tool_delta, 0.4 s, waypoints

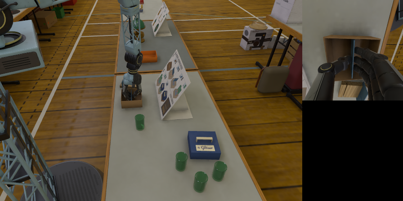R -141 839 1124, -12 99 0, -99 -12 -7, 1, tips 0 -14 176, 30 11 178, 0 11 178, -30 11 178. Base. Camera 893, -1 62 79, 100 1 0

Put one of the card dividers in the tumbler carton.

R500500500500499500511t500494500i500507500m500505500r500505500 B500500500
